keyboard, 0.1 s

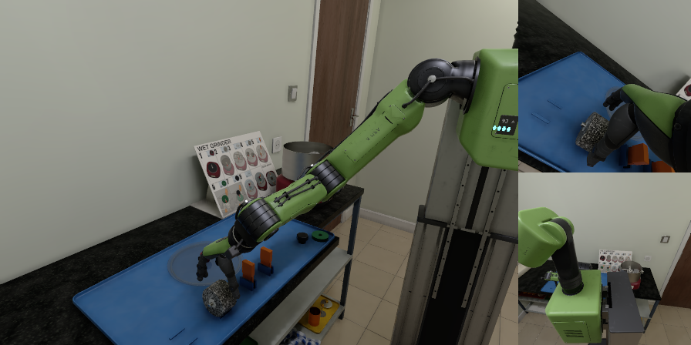R -81 488 609, 1 100 0, -80 1 60, 93, tips 15 -7 125, 24 100 125, 6 101 126, -10 40 66. Base. Camera 569, 1 33 95, 100 -3 0

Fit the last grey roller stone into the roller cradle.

> f6
